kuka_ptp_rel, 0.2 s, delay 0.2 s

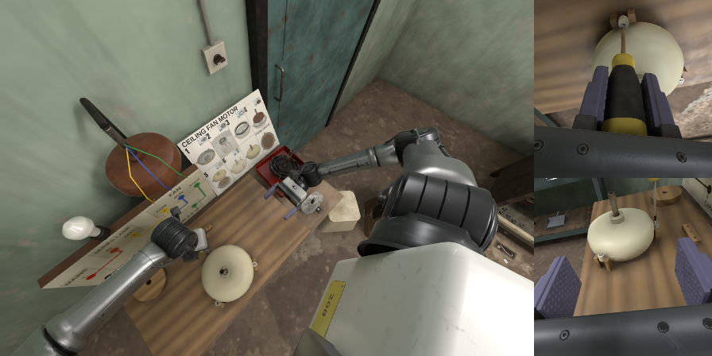R joints -20 60 -28 107 -24 47 -129, 277 -254 1002, 26 96 -9, 97 -26 0, 92. L joints 77 15 -110 102 -108 71 52, 417 -2 1023, 0 0 -100, -64 -77 0, 29. Torso joints 547. Base. Camera 193 -52 1674, 23 -37 -90, -85 -53 0

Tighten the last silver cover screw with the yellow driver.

R: PTP_REL {A1 0.09, A2 -0.10, A3 -0.07, A4 -0.19, A5 -0.06, A6 0.10, A7 -0.02}
L: PTP_REL {A1 -2.51, A2 0.50, A3 2.87, A4 -0.25, A5 -1.73, A6 2.38, A7 22.86}
L: GRIP(0.0)
SET_torso({t1 0.9})
